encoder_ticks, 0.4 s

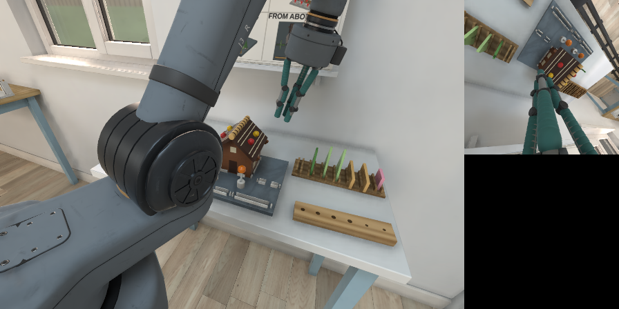R joints 25 -5 28 78 -15 91 51, 585 -149 1026, 3 20 -98, -98 20 1, 17. Torso joints 733. Base. Camera 48 -207 1248, 77 29 -56, 36 -93 1
2338,1993,2366,2941,1875,3082,2627,17,733,0,0,2048

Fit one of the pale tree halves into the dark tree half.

2373,2013,2494,2764,1810,3075,2518,17,733,0,0,2048
